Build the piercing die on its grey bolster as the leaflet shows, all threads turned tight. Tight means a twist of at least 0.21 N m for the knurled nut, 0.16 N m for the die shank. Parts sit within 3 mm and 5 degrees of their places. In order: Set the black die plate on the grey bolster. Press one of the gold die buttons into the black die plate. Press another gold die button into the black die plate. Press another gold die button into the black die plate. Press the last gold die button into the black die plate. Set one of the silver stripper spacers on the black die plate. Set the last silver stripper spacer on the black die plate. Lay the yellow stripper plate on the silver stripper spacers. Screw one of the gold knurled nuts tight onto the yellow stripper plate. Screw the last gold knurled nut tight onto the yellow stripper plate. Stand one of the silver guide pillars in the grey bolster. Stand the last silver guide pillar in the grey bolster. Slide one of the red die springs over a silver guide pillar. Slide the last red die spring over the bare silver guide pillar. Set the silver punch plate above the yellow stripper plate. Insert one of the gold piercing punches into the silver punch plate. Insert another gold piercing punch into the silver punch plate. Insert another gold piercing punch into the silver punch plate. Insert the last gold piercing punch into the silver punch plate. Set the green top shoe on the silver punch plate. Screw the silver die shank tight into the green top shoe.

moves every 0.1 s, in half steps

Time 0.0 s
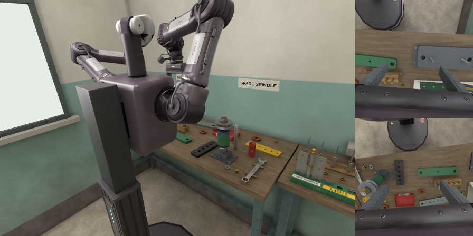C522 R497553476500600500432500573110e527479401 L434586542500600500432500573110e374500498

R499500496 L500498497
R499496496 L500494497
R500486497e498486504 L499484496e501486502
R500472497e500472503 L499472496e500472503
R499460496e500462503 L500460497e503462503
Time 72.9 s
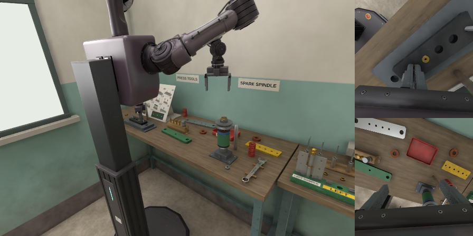C522 R551564499500600500594500465110e556478428 L422629568500600501499499600003e362517564

L497534497
hold
hold
L497504497
L497474497
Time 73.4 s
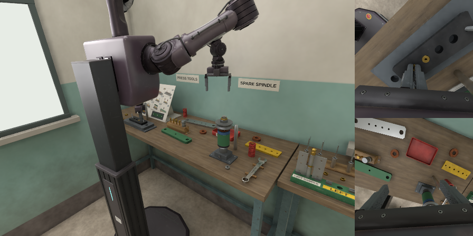C522 R552564499500600500594500465110e556478428 L422629568500600500499500600004e362517564

L499432498
L503404495500502500529e480466491
L529418494500504500500
L560448497501508502500
L586486504501510502500
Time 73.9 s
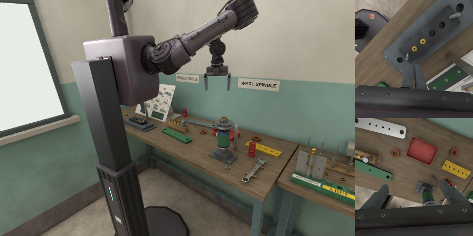C522 R551563499500600500594500465110e556478427 L431611569500600501503499600003e362511564

L600512508500512500500
L602524507500512500500
L598524505500512500500e611506525
Re501504504 L595522502500512500500e608510515
L598520502502512499500e603516506
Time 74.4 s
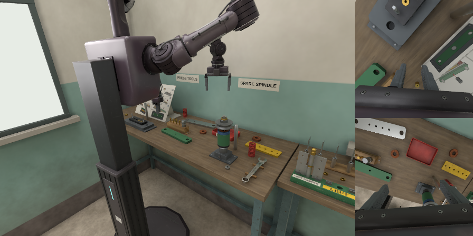C522 R552564500500600500594500465110e556479427 L459617571499600500515500599032e391513572

L599522504500512497500e607520498
L596526507502514499500
L593534506502512499500
L581542504500510500500
L549544503
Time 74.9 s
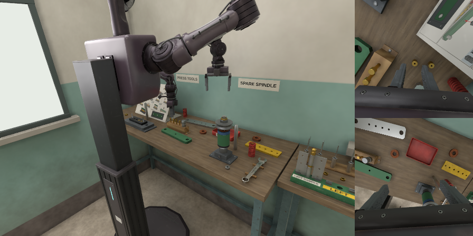C522 R552564500500600500594500465110e556478427 L484627573499600500525500597032e418519569

L517544502502502499500
L500528500
hold
L494498499
hold
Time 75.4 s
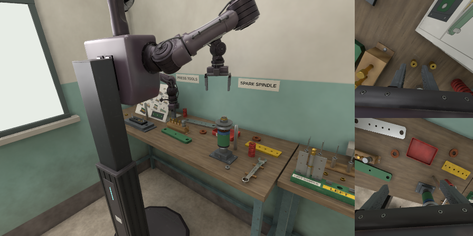C522 R552564500500600500594500465110e556478427 L484632573500600501525500597032e421523567

L497502500
L497516500
L494530499499502498500
L494530499
L494524499
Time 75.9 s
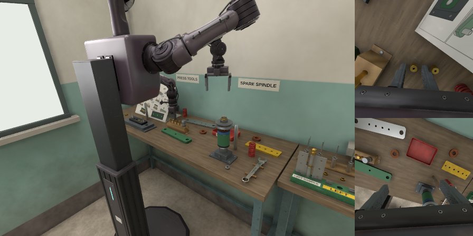C522 R552564500500600500594500465110e556478427 L484638573500600500526500596032e422526567

L496514498
hold
hold
L499498498500500500467
hold
hold
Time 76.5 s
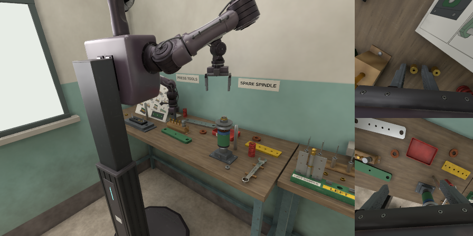C522 R552564500500600500594500465110e556478427 L484639573500600500526500596032e422527566

hold
hold
hold
hold
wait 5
L493500501
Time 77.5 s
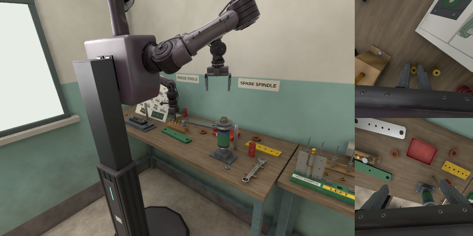C522 R552564500500600500594500465110e556478427 L484639573500600500526500596014e422527566

hold
hold
hold
L494470499e502480506
L492438499
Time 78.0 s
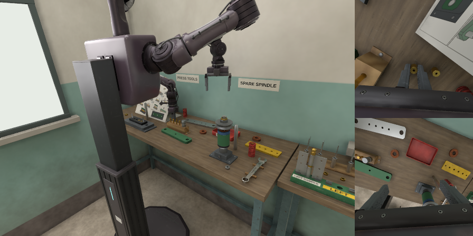C522 R552564500500600500594500465110e556479427 L483637573500600500526500596014e421526567

L478414502
L457412502
L431428505
L411450508
L397476510e410476510
